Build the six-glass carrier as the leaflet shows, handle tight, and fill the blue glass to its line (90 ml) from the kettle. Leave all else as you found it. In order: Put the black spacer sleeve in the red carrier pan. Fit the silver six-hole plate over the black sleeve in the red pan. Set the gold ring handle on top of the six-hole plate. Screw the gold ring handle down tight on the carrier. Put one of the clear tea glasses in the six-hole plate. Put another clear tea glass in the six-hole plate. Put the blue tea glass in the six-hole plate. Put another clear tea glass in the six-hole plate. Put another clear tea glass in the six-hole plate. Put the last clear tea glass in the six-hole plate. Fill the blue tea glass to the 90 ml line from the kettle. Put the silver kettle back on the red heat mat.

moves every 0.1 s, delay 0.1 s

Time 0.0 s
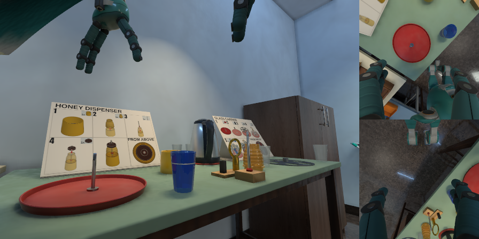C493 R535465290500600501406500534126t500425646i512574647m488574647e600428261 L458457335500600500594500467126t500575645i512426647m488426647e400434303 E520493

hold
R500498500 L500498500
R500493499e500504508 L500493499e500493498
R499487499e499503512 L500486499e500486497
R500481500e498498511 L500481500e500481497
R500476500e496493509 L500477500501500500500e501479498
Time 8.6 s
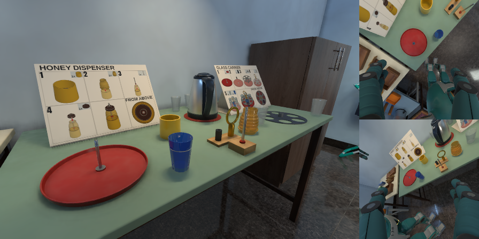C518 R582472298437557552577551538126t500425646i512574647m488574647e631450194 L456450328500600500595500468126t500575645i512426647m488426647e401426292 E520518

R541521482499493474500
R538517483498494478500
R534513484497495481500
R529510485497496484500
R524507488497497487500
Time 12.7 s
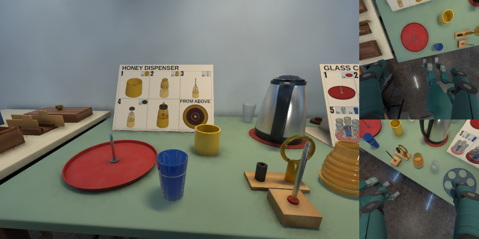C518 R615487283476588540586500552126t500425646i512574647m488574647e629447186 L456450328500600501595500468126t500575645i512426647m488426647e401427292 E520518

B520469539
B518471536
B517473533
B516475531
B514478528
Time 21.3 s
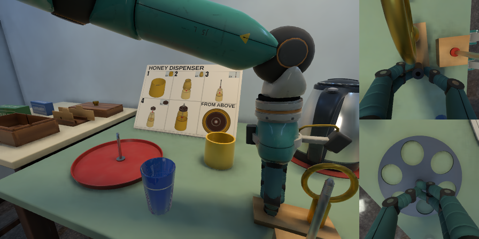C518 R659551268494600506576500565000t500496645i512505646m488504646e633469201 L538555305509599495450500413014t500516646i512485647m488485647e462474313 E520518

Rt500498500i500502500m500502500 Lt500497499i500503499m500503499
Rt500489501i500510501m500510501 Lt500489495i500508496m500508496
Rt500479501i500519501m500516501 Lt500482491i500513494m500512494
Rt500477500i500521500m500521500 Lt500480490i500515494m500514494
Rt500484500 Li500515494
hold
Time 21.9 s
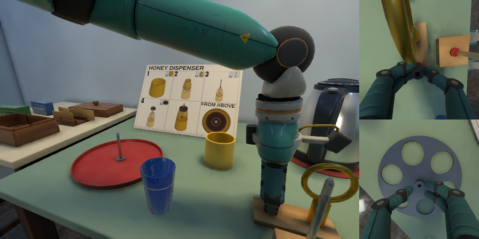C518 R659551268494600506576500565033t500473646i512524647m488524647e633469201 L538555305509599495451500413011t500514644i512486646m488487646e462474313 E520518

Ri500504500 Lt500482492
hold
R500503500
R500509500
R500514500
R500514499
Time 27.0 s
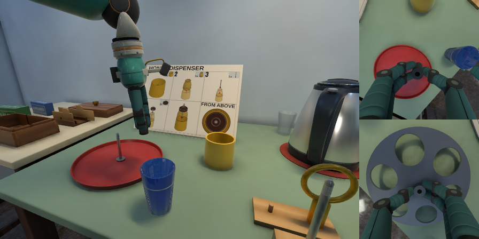C518 R659552268494600506576500565014t500483644i512514646m488513646e633469201 L473532339510599502524500403010t500514644i512486646m488487646e404457306 E520518

L459500522500486501500e480495487
L468500518500489501500e487497491
L482500511500494500500
L493500504
L499500500
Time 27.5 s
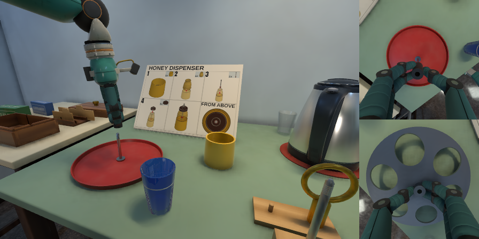C518 R659551268494600506576500565014t500483644i512514646m488513646e633469201 L456532348510599504543499409010t500514644i512486646m488487646e395455300 E520518

L501500499501500501500
hold
L500500500500500500500
hold
hold
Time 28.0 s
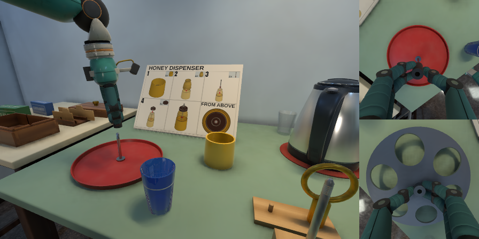C518 R659551268494600506576500565014t500483644i512514646m488513646e633469201 L456532348509599505543500410010t500514644i512486646m488487646e394455300 E520518

L499503499501500501500t500484493i500515493m500511496
L499505499502500503500t500487494i500513494m500509497
L499506499t500489496i500512495m500507498
L499505499501500502500t500490496i500511496m500506498
L499505499t500491497i500510496m500506498
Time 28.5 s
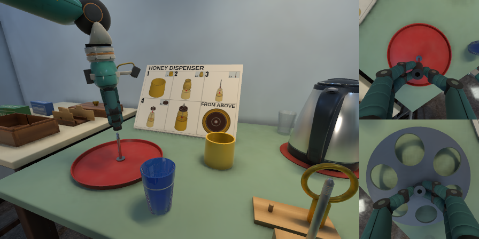C518 R659551268494600506576500565014t500483644i512514646m488513646e633469201 L455534348506600506543503410011t500515645i512486646m488486646e395456300 E520518

L500505500t500491497m500505498
L500506500t500492497i500509497
L500507500m500504499
L500507500i500508497
L500506500
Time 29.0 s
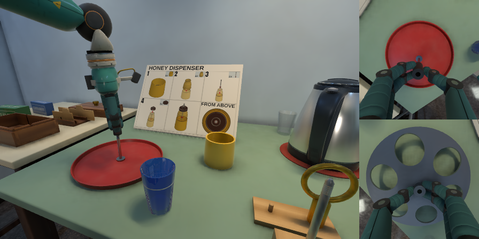C518 R659551268494600506576500565014t500483644i512514646m488513646e633469201 L455537347505600507543504410012t500515645i512486646m488486646e395457301 E520518

Rt500517493i500485494m500485494 Lt500492497
hold
hold
L500508500
L500516500
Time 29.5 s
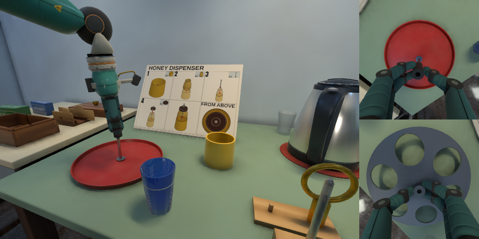C518 R659551268494600506576500565014t500483645i512514646m488513646e633469201 L455540348506600507543504410012t500515645i512486646m488486646e396458301 E520518

L500519500
L500518500
L500518500
L500518500
L500518499
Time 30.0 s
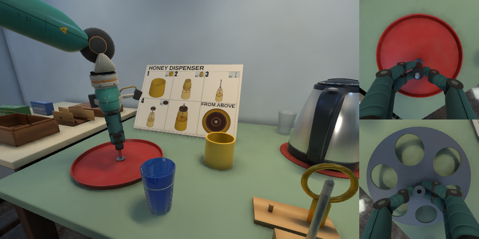C518 R659551268494600506576500565014t500483645i512514646m488513646e633469201 L455550348505600507543504410012t500515645i512485646m488486646e397463303 E520518

L500517499
L500513500
L500508500t500495498i500506498m500503499
Lt500498499i500502499m500501499
Lt500501500i500499500m500499500
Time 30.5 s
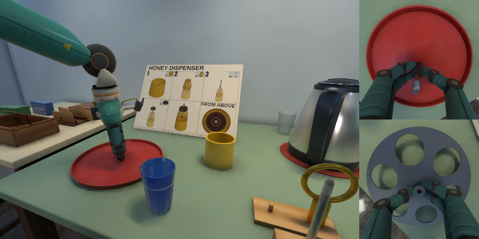C518 R659551268494600506576500565014t500483645i512514646m488513646e633469201 L455556348506600507543504410013t500515645i512485646m488486647e398465304 E520518

Lt500502500i500498500m500498500
Lt500503500i500497500m500497500
Lt500504500i500496500m500496500
Lt500510500i500489500m500488500
Lt500509500i500491500m500490500
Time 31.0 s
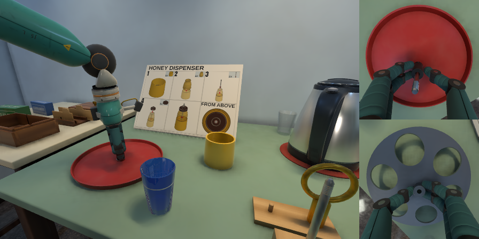C518 R659551268494600506576500565014t500483645i512514646m488513646e633469201 L455556347506600507543504410021t500519645i512481646m488482647e398465304 E520518

Lt500507500i500494500
hold
hold
hold
L500486500
L500471500e496483496
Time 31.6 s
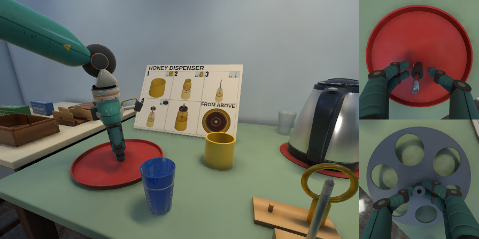C518 R659551268494600506576500565014t500483645i512514646m488513646e633469201 L455554347505600507543504410037t500528645i512473646m488473647e398464303 E520518

L500462500
L501460499
L507458497
L514459494499502498500
L522472490498507494500
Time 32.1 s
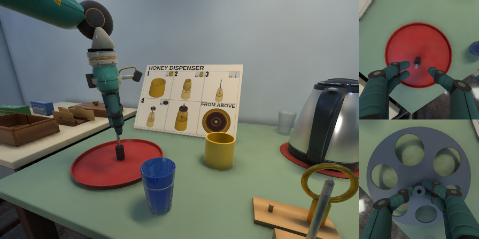C518 R659551268494600506576500565014t500483645i512514646m488513646e633469201 L458532346507600507542503409037t500528645i512473646m488473647e396455301 E520518

L527488487498512490500
L533497485498514488500
L538499483498514488500e506505505
L541500481497514488500e509506507
L542500480497515487500e511507508
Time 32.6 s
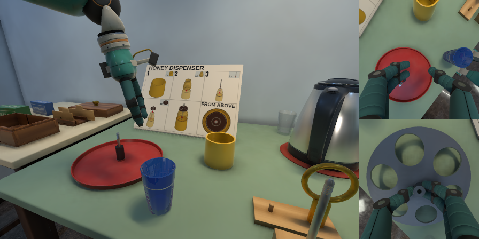C518 R659551268494600506576500565014t500483645i512514646m488513646e633469201 L475528338526597500520494402037t500528645i512473646m488473647e397456302 E520518

L542501481498515487500e513510509
L542500481498514487500e514512509
L542500481498514487500e516514510
L542501481498514487500e518515510
L542503481497514488500
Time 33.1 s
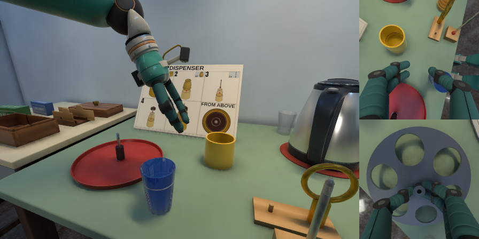C518 R659552268494600506576500565014t500483645i512514646m488513646e633469201 L502529327547587484488489401037t500528645i512473646m488473647e407463308 E520518

L542501482498514487500
L541507481498514487500
L541510481498514487500
L542515481498514488500
L543519481498514488500e535533504
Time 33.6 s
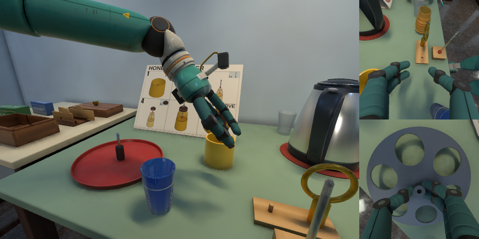C518 R659552268494600506576500565014t500483645i512514646m488513646e633469201 L525533317559573466459491409037t500528645i512473646m488473647e421478313 E520518

L543523481498514487500e538536501
L542525482498514487500e540538497
L537524483498512489500
L530518486499510491500
L517510492499505495500
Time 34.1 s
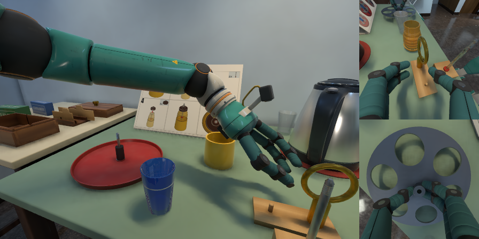C518 R659552268494600506576500565014t500483645i512514646m488513646e633469201 L546544307563558448437499422037t500528645i512473646m488473647e441496311 E520518

L505503498500501498500
hold
hold
hold
hold
L498500502500505500500
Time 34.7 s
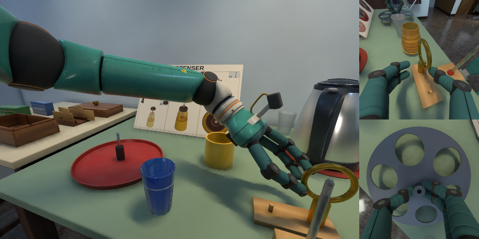C518 R659552268494600506576500565014t500483645i512514646m488513646e633469201 L548545307563557448436500423037t500528645i512473646m488473647e443498311 E520518

L497500503500511500500
L498499503500512500500e519517492
L497499502500510500500e519532484
L496502501500506501500e513525487
hold
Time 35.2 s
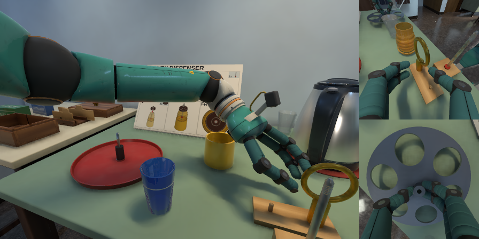C518 R659552268494600506576500565014t500483645i512514646m488513646e633469201 L546545308554557438425500434037t500528645i512473646m488473647e450505307 E520518

hold
hold
hold
Ri500486495m500485493
L503504497
L507511492
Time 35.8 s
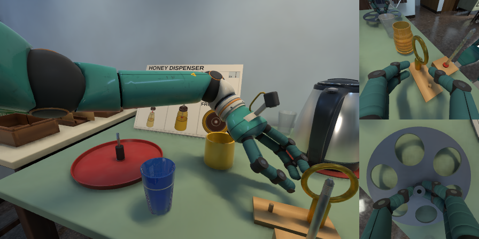C518 R659551268494600506576500565014t500483645i512514646m488513646e633469201 L546545308553558438424500435037t500528645i512473646m488473647e452507306 E520518

L510517487e509514491
L512518485e510518488
L510517487e510516488
L508513490e508512490
L505508494e505508493
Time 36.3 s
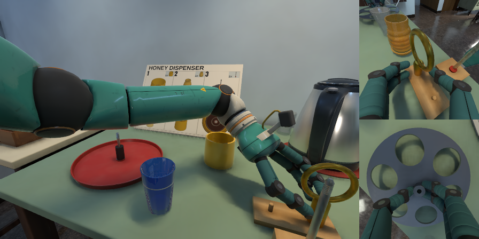C518 R659551268494600506576500565013t500483645i512514646m488513646e633469201 L551553302553558437424500435037t500528645i512473646m488473647e456513301 E520518

L502504497
hold
hold
Lt500495500i500505500m500505500
hold
Lm500505500
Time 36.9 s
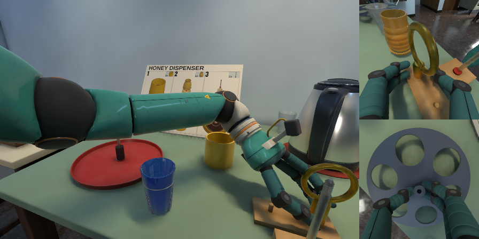C518 R659552268494600506576500565013t500483645i512514646m488513646e633469201 L552555300553558438424500435036t500527645i512474646m488473647e457516300 E520518

Lt500496500i500505500m500505500
Lt500496500i500505500m500505500
Lt500496500m500505500
Lt500496500i500505500m500505500
Lt500496500i500505500m500505500
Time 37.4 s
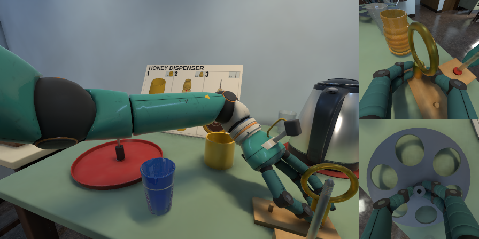C518 R659552268494600506576500565013t500483645i512514646m488513646e633469201 L552555300553558438424500435021t500520645i512481647m488481647e457516300 E520518

Lt500496500i500505500m500499500
Lt500498499i500502499m500502499
Lt500493497i500505498m500506498
Lt500489495i500509496m500511496
Lt500488495i500510496
hold
